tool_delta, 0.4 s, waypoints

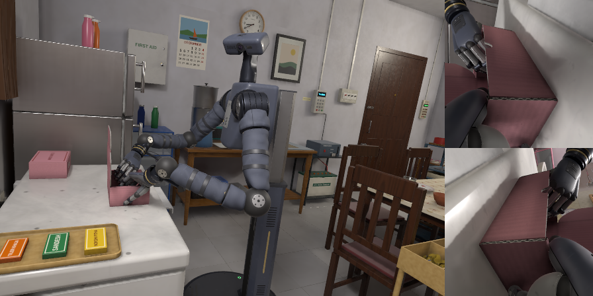R -389 410 1163, -54 78 -31, 39 -10 -92, 6, tips 15 44 122, 21 65 124, 4 66 125, -13 67 122, -28 68 109. L -300 413 964, -59 79 -20, 39 7 -92, 6, tips 13 -38 124, 20 -59 124, 4 -58 125, -12 -59 121, -28 -60 109. Base. Camera 1281, 2 19 98, 99 -10 0

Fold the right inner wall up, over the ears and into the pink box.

R499503503501498499503t500498501i500502500m500502500r500502500l500502500 L505500508501500500494t502487496i500500500m500504499r500501499l500500500 B500500500
